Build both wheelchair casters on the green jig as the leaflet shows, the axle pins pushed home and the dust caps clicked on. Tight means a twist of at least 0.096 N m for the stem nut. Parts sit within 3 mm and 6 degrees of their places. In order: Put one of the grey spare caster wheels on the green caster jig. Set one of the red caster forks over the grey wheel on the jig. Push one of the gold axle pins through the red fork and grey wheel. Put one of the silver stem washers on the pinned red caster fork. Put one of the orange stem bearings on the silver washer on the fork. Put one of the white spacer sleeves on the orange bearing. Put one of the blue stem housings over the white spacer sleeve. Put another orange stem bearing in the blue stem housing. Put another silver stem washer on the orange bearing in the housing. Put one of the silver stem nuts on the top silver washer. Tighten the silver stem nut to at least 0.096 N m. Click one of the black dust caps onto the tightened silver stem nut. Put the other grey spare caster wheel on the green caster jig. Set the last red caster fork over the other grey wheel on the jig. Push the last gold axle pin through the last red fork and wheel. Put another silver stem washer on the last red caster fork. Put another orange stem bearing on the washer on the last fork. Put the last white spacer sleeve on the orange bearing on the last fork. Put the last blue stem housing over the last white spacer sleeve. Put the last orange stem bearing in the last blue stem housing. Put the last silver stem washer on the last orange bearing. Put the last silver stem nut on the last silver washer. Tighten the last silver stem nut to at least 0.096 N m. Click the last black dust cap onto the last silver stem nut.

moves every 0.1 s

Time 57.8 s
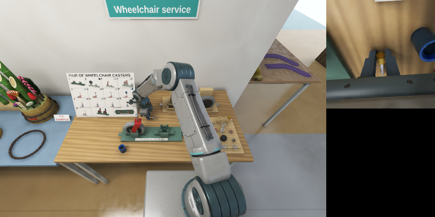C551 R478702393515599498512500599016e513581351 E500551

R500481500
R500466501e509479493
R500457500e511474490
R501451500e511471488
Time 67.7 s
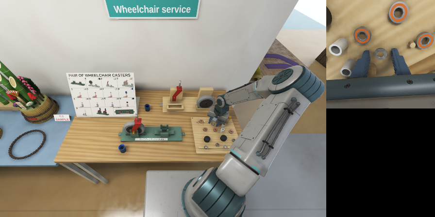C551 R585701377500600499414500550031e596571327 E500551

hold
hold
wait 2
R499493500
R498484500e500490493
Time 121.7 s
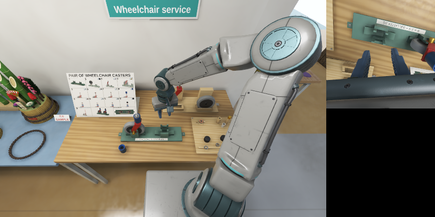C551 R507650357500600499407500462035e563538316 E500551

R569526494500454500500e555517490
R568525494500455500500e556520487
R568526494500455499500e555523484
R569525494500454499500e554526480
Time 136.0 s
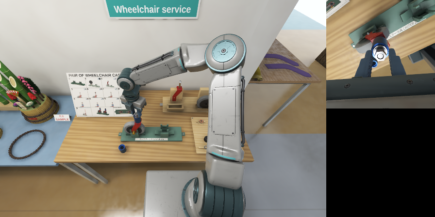C551 R467650361501600500594499467029e544555340 E500551

R500500500500440500500
R499500500500441500500e511521514
R500500500500441500500
R501500500500440500500
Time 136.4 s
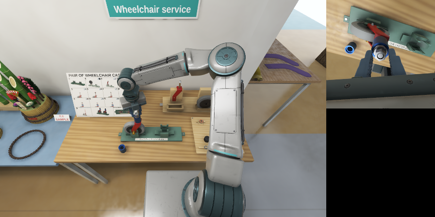C551 R467650361501600500588499547029e548564345 E500551

R500500500500442500500e508521512
R500500499500451500500
R500500500500463500471
R500500499500478500500
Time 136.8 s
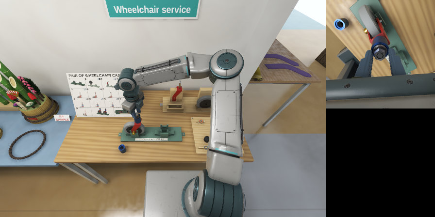C551 R467650361500600500543500590018e551571349 E500551

R500500499
hold
R500500500500503500500
R500500500500513500500
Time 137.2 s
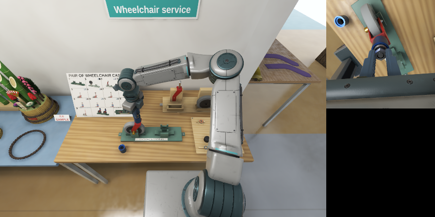C551 R467650361500600500543500590018e551571349 E500551

R500500500500526500500e497494497
R500500500500542500500
R500500501500553500500
R500500501500558500500e491480489
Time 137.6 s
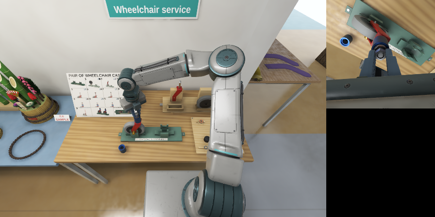C551 R467650361500600500587500550018e549566347 E500551

R500500501500559500500
R500500501500560500500
R501500501500560500500e489479486
R501500501501560499500
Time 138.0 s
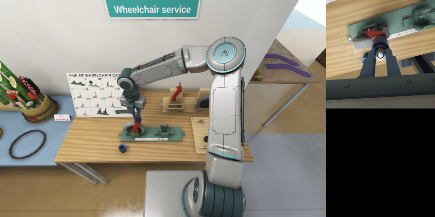C551 R467650361500600499595500470018e545558342 E500551

R501500501500560499500
R501500501500560499500e487481485
R502500501501560500500
R502500500501560499500
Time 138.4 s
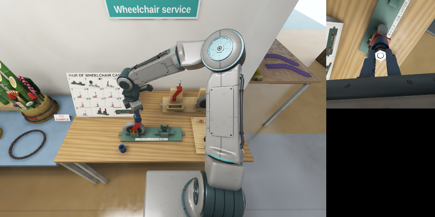C551 R467650361500600500541500409018e540550336 E500551

R502500500500560499500e484484484
R502500500500560499500
R502500500500559499500
R502500500500559499500
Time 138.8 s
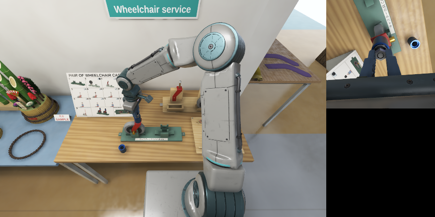C551 R467650361500600500461500408018e533544329 E500551

R502500500500560499500e485489486
R502500499500560499500
R502500499500560499500
R502500499500560499500
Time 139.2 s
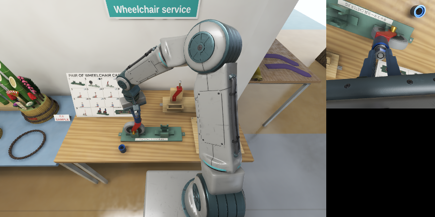C551 R467650361500600500405500467018e527540323 E500551

R502500499500560499500
R502500499500559499500e487494488
R502500499500559499500
R502500499500560499500
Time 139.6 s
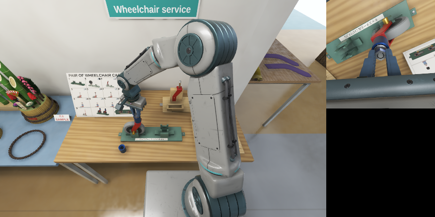C551 R467650361500600499412500548018e521537318 E500551

R501500499500560499500
R501500499500560499500
R501500500500559500500
R501500500500559500500
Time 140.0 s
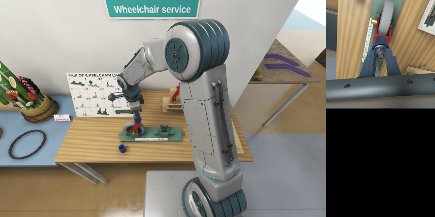C551 R467650361500600499476501597018e515535313 E500551

R500500500500558499500e489498492
R500500500500550499500
R500500500500538500500
R501500500500521500500
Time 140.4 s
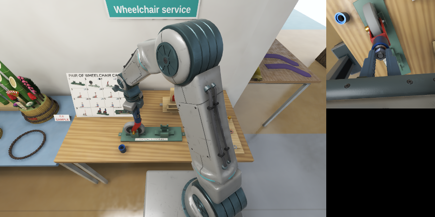C551 R467650361500600499538501592018e511535311 E500551

hold
hold
hold
R500500500501500499511
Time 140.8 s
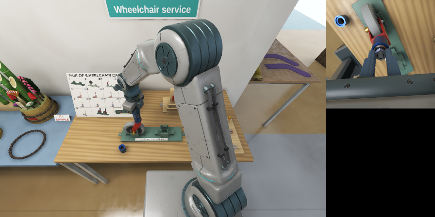C551 R467650361500600499541501591020e511535310 E500551

hold
R500500500500500500500
hold
R500500500500493500500
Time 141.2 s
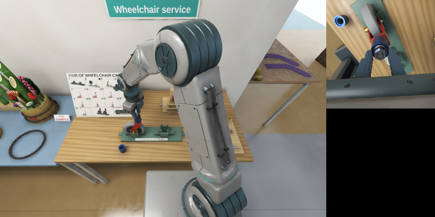C551 R467650361500600500540500591029e511535310 E500551

R500500500500481500500
R500500500500466500500
R501500500500452500500
R501500500500444500500
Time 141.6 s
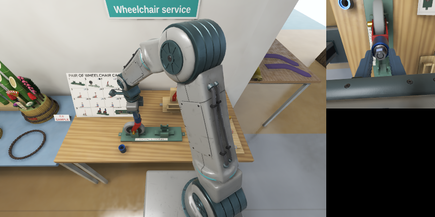C551 R467650361501600500489500599029e513535312 E500551

R500500500500441500500
R500500500500440500500e515504512
R500500500500440500500
R501500500500441500500
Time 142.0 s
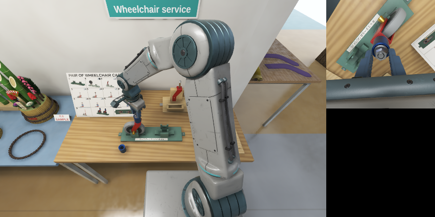C551 R467650361501600500419501559029e519536316 E500551

R500500500500441500500
R500500500500440500500
R501500500500440500500e517507515
R501500500500440500500
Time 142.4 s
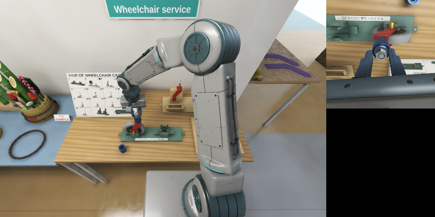C551 R468650361501600500402501480029e524538321 E500551

R500500500500441500500
R499500500500441500500
R500500500500441499500
R501500500500440500500e517513517
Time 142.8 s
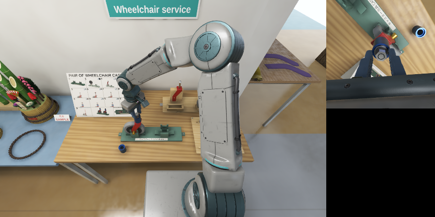C551 R467651361501600500449501414029e530542326 E500551

R500500500500440500500
R500500500500440500500
R500500500500441500500
R500500500500441500500e516518517
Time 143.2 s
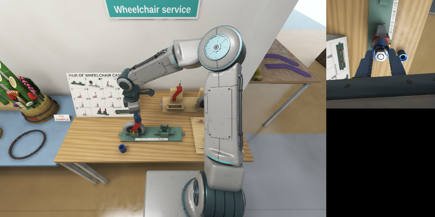C551 R467651361501600500529500404029e537547333 E500551

R500500500500440500500
R500500500500440500500
R499500500500441500500e514520516
R500500500500441500500
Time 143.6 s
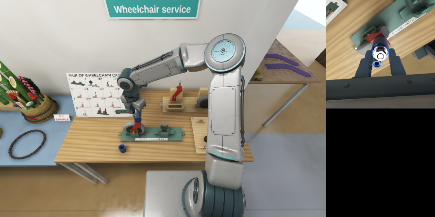C551 R467650361501600500590499457029e543555340 E500551

R500500500500440500500
R500500499500440500500e511521514
R500500499500440500500
R501501500500441500500
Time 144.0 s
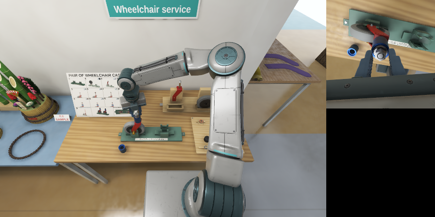C551 R467650361501600500592500538029e548563345 E500551

R501500500500441500500e509522512
R500500499500446500500
R500500500500456500500
R500500500500470500471
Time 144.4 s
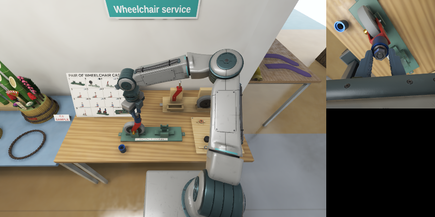C551 R467650361501600500547500588029e551571349 E500551

R500500500500486500500
hold
R500500500500500500500
R500501500500507500500
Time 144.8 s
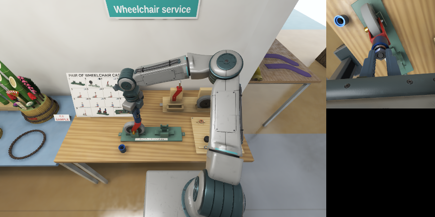C551 R467650361501600500541500591018e551571349 E500551

R500501500500519500500e498496498
R500501500500535500500
R500501500500548500500
R500501500500557500500e493481490
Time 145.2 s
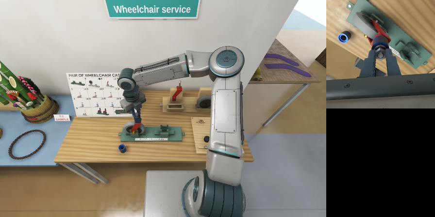C551 R467650361501600500581500559018e550567348 E500551

R500501501500560500500
R500501501500560500500
R500501501501560500500e489479487
R501501501501560499500
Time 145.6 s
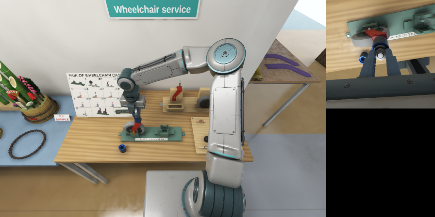C551 R467650361500600500598500479018e546559343 E500551

R501501501500559499500
R501501501500560500500
R501501501500560500500e486481485
R502501501500560499500
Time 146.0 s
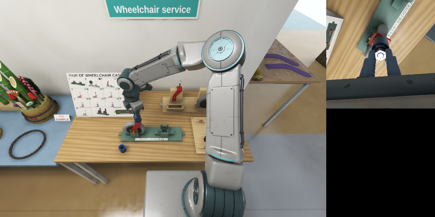C551 R467651361500600500551500414018e541551337 E500551

R502501501500560499500
R502501500500560499500e485485484
R502501500500560499500
R502501500500559499500
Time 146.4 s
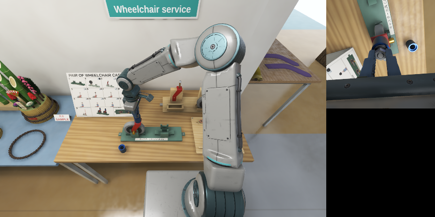C551 R467650361500600500470500405018e535545330 E500551

R502501500500560499500
R502501500500560499500e484489486
R502501500500560499500
R502501499500559499500
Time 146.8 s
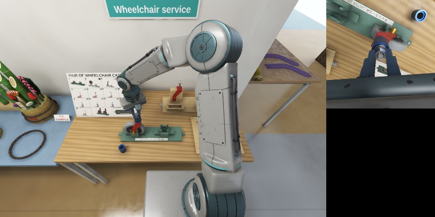C551 R467651361500600500409500458018e528540325 E500551

R502501499500560499500
R502501499500560499500
R502501499500560499500e486495488
R502501499500560499500
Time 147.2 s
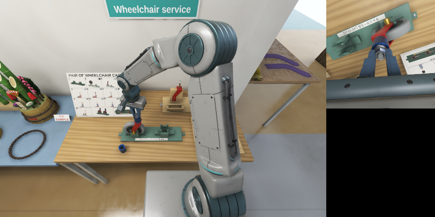C551 R467650361500600500408500539018e522537319 E500551

R501501499500560500500
R501501499500559500500
R501501499500559499500
R501501500500560499500
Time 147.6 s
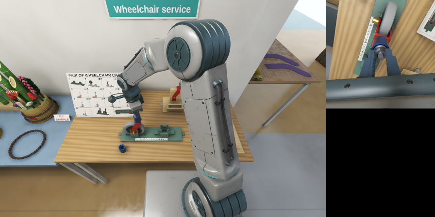C551 R467650361501600500466500594018e516535314 E500551

R500501500500560500500e488498492
R500501500500554500500
R500500500500544500500
R500500500500530500500
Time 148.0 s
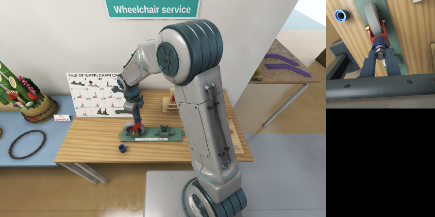C551 R467651361500600499535501594018e512535311 E500551

hold
hold
hold
R500500500500500500511
hold
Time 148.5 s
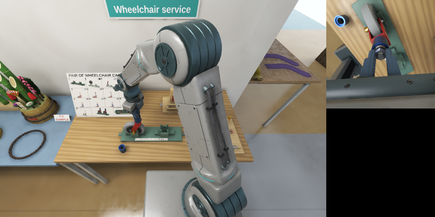C551 R467651361500600499541501591018e511535310 E500551

hold
hold
R500500500501493500500
R500500500501481500500
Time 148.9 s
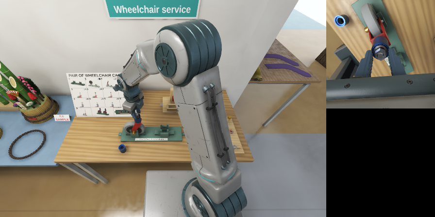C551 R467651361500600500538500592029e511535310 E500551

R501500500500466500500
R501500500500452500500
R501500500500444500500
R500500500500441500500e514504513
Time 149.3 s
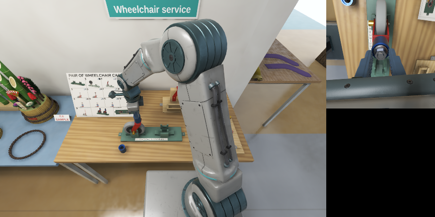C551 R467651361500600500479500598029e514535313 E500551

R500500500500440500500
R500500501500440500500
R501500500500441500500
R500500500500441500500
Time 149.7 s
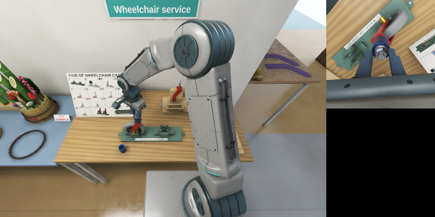C551 R467651361500600500414500550029e520537317 E500551

R501500500500440500500e516507514
R500500500500440500500
R501500500500441500500
R500500500500441500500
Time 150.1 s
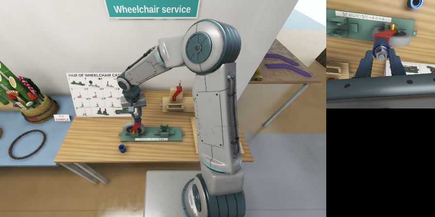C551 R468651361500600500405500470029e526539323 E500551

R500500500500440500500e516510516
R500500500500440500500
R500500501500441500500
R500500500500441500500e516514516
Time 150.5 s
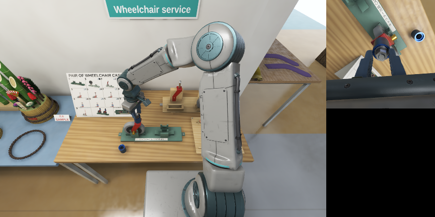C551 R467651361500600500458500409029e532543329 E500551

R500500500500440500500
R500501500500440500500
R500500500500440500500e515517517
R499500500500441500500
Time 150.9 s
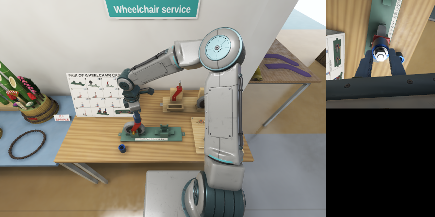C551 R467651361501600500539499408029e539549335 E500551

R500500500500441500500
R500500500500441500500e514520515
R500500499500440500500
R500500500500440500500
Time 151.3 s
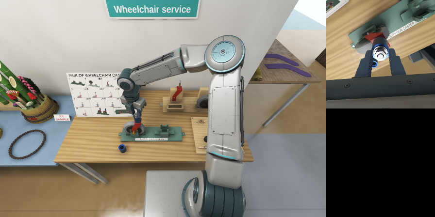C551 R467651361501600500594499467029e545557341 E500551

R500500500500440500500e512521514
R500500500500441500500
R500501500500441500500
R500500499500440500500e509521512
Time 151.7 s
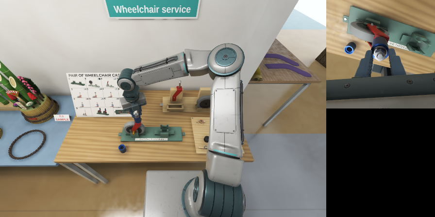C551 R467651361501600500588499547029e549565346 E500551

R500500499500446500500
R501500500500456500500
R500501500500471500471
R500500499500486500500
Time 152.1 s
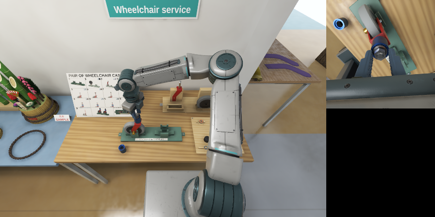C551 R467651361501600500544499590024e551572350 E500551

hold
hold
R500500500500507500500
R500500500500518500500e499497498
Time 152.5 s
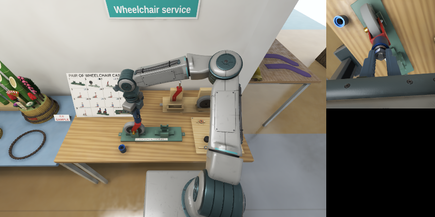C551 R467651361501600500543500590018e551572350 E500551

R500500500500533500500
R500500500500547500500
R500500501500555500500e493481490
R500500501500558500500
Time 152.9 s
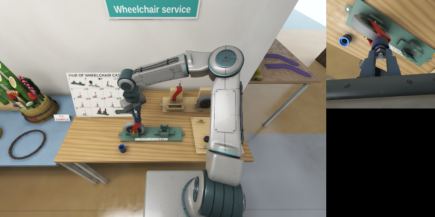C551 R467651361501600500586500551018e549566347 E500551

R500500501500558500500
R500500501501558500500e490479488
R501500501501558500500
R501500501500558500500
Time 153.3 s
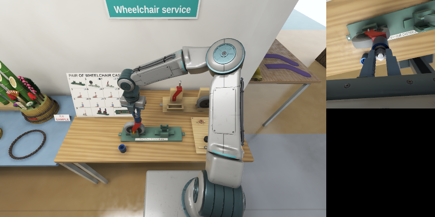C551 R467651361500600500596500473018e545558342 E500551

R501500501500559499500e487481485
R501500501500559499500
R501500500500558499500
R502500500501558499500e486482485
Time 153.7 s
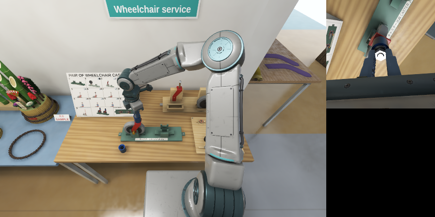C551 R467651361500600499547499412018e540550336 E500551

R502500500501558499500
R502500500500558500500
R502500500500558500500
R502500500500559499500
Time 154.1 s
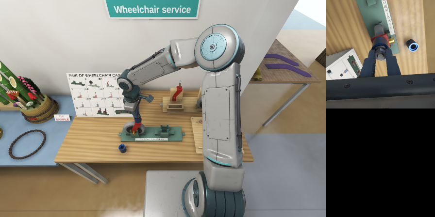C551 R467651361500600500468500405018e534544330 E500551

R502500500500559499500e484489485
R502500500500558499500
R502500500500558499500
R502500500500558499500
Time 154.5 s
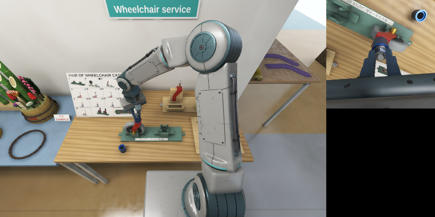C551 R467651361500600500409500458018e527540324 E500551

R502500499500558499500
R502500499500558499500e487493488
R502500499500558499500
R501500499500558499500
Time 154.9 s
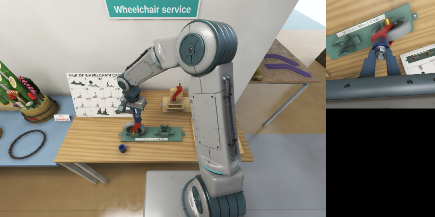C551 R467651361500600500407500537018e522537319 E500551

R501500499500558499500
R501500499500558499500
R501500500500554500500
R501500500500547500500
